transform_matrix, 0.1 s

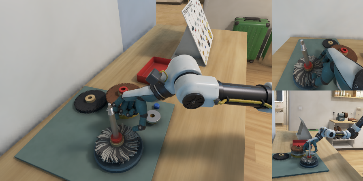R 548 -385 864, 36 43 -83, 77 -64 0, 37, tips 15 11 113, 15 82 114, 6 44 74, -10 40 66, -21 40 59. Base. Camera 484 -57 1250, 6 -78 -62, -100 -2 -6
matrix: 0.530 0.767 0.362 0.548 0.632 -0.642 0.434 -0.385 0.565 -0.001 -0.825 0.864; gripper: 0.037; thumb: 0.015 0.011 0.113; index: 0.015 0.082 0.114; middle: 0.006 0.044 0.074; ring: -0.010 0.040 0.066; little: -0.021 0.040 0.059
base: 0.000 0.000 0.000

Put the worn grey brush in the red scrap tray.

matrix: 0.535 0.766 0.356 0.559 0.635 -0.642 0.429 -0.371 0.558 -0.004 -0.830 0.849; gripper: 0.031; thumb: 0.016 0.016 0.107; index: 0.016 0.078 0.108; middle: 0.006 0.043 0.074; ring: -0.010 0.040 0.067; little: -0.022 0.040 0.058
